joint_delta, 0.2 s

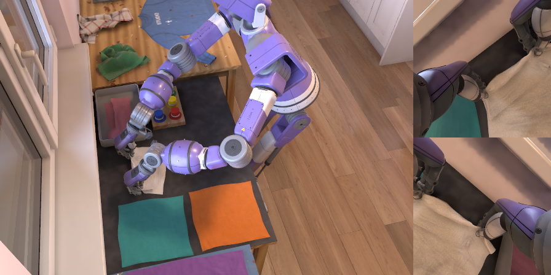R joints 87 -13 -81 37 37 -57 54, 606 128 18, -10 -1 -100, 99 12 -10, 0, tips 16 38 125, 22 52 126, 5 50 126, -13 47 121. L joints 76 49 -69 78 51 -50 34, 587 288 16, -10 0 -100, -99 3 10, 0, tips 16 -40 125, 22 -53 126, 3 -48 125, -13 -47 121. Torso joints 454. Base. Camera 519 1186 1392, -14 -61 -78, -97 23 -1

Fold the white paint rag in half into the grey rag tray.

R509456515398526545432500t506546472i496471485m500486492r500500500 L497500502509476488534500t505455472i496530484m502513492r500499500
